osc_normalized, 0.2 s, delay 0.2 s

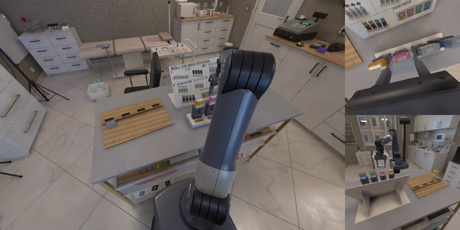R 519 -307 1111, 16 -8 -98, 0 -100 8, 59. Base. Head -18 48. Camera 16 127 1575, 64 -21 -74, -32 -95 0

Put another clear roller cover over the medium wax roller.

[-0.002, 0.000, -0.004, 0.000, 0.000, 0.000, 0.10, 0.000, 0.000, 0.000, 0.000, 0.000]
